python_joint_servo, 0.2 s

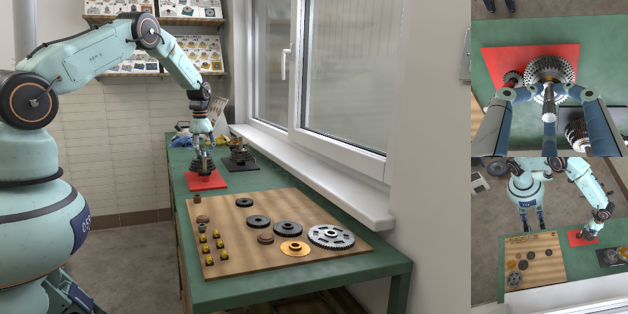R joints -44 52 71 -7 52 -9, 429 438 102, 0 0 -100, 54 84 0, 20, tips 0 -19 146, 15 8 145, -14 9 145. Torso joints 280. Base. Camera 257 -753 403, 25 93 -26, 97 -26 -2
arm.servo_j([-0.769, 0.901, 1.242, -0.115, 0.903, -0.163])
arm.gripper.move(0.020)
arm.move_thumb(0.000, -0.019, 0.146)
arm.move_index(0.015, 0.008, 0.145)
arm.move_middle(-0.014, 0.009, 0.145)
torso.move(0.280)
base.move(0.000, 0.000, 0.000)

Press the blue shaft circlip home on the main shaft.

arm.servo_j([-0.769, 0.912, 1.237, -0.116, 0.898, -0.163])
arm.gripper.move(0.029)
arm.move_thumb(0.000, -0.022, 0.147)
arm.move_index(0.020, 0.012, 0.147)
arm.move_middle(-0.019, 0.012, 0.147)
